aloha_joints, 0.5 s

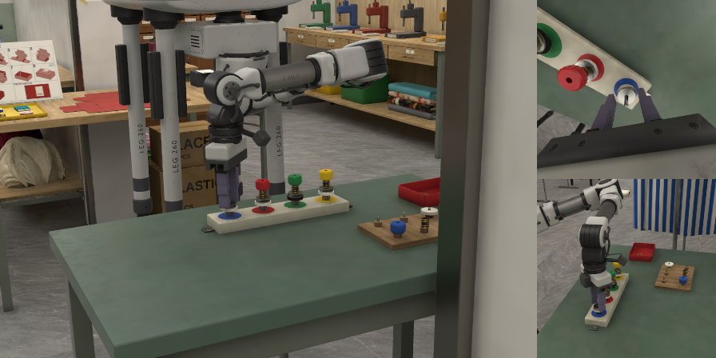R joints -29 106 87 119 75 85 -133, 594 -224 60, 1 0 -100, 68 -74 0, 39. Torso joints 575. Base. Camera 1895 -846 500, -84 46 -27, 49 87 -3
[-0.504, 1.849, 1.516, 2.082, 1.308, 1.483, -2.319, 0.35, 0.575, 0.000, 0.000, 0.000]

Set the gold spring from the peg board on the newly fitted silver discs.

[-0.559, 1.887, 1.411, 2.023, 1.226, 1.570, -2.234, 0.24, 0.575, 0.000, 0.000, 0.000]
